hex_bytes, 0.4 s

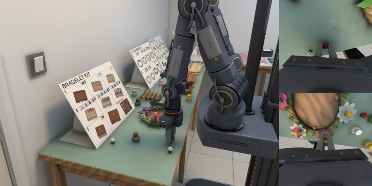R 200 468 1064, 0 100 0, 8 0 100, 11. L 127 526 811, 0 100 0, 67 0 75, 18. Base. Camera 549, 0 36 93, 100 1 0

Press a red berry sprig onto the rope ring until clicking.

7FF8008177FB7F67FFC357FF802806800800800FFF800800800
